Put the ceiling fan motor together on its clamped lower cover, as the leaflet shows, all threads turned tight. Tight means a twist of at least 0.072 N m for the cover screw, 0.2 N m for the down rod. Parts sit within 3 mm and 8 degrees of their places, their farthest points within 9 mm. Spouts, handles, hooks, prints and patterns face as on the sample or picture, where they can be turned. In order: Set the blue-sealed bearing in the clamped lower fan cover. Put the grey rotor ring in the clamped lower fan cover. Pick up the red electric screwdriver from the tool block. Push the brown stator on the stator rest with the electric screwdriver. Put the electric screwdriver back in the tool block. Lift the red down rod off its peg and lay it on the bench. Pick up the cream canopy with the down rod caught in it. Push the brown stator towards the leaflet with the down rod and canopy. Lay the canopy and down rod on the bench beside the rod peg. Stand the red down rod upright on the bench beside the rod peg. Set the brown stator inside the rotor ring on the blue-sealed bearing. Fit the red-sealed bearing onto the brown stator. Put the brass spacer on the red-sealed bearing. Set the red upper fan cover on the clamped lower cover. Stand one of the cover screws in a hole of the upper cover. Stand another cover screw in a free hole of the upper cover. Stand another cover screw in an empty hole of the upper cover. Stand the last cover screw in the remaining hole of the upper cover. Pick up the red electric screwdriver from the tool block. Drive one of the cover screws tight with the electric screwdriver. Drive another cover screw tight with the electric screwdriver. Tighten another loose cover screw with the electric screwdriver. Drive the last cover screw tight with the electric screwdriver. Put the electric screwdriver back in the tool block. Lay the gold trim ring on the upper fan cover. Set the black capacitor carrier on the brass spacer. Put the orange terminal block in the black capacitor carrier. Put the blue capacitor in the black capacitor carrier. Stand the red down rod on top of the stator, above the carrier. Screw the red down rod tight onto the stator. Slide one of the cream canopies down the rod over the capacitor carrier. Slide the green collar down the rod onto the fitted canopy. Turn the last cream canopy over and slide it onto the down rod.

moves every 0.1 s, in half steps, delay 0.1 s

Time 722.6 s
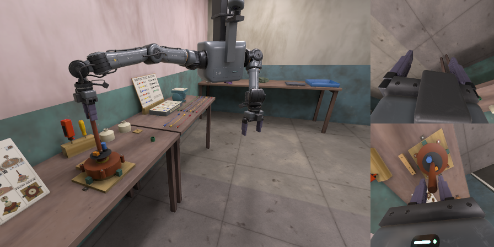C522 R390566434500600500578500438031e454499495 L591608473500600500407500463094e621583553

hold
R500500500500456500500
R500500500500414500500
R500500500500400500500
R500500500500398500500
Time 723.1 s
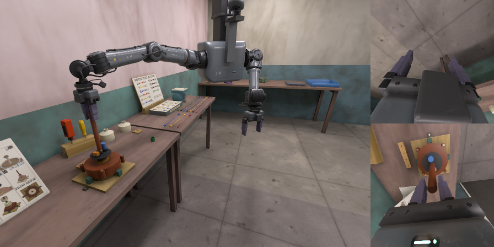C522 R390565434500600500599500485031e453495497 L591608473500600500407500463094e621583553

R500500500500398500500
R500500500500398500500
R500500500500398500500
R500500500500398500500
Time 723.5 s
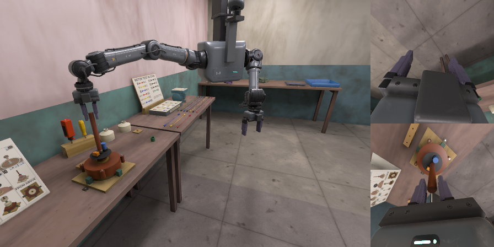C522 R390566434500600500581500559031e452494498 L591608473500600500407500463094e621583553

R500500500500398500500
R499500502500398500500
R499500502500398500500
R500500500501398498500e496510505
